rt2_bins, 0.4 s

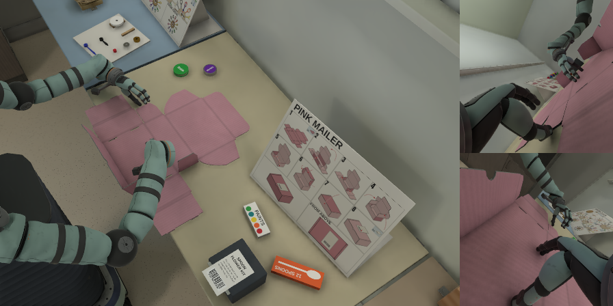R 509 -48 13, 2 3 -100, 23 97 4, 81, tips 13 -11 102, 18 89 104, 4 90 105. L 578 178 30, 29 -67 -68, -26 63 -73, 42, tips 13 -13 104, 18 -67 105, 4 -68 105. Base. Camera 289 -826 1207, 30 47 -83, 84 -54 0

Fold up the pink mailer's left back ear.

0 128 128 128 128 128 128 24 128 128 128 128 128 128 127 127 128 128 122 128 128 128 128 114 128 129 128 128 128 128 128 128 128 128 128 128
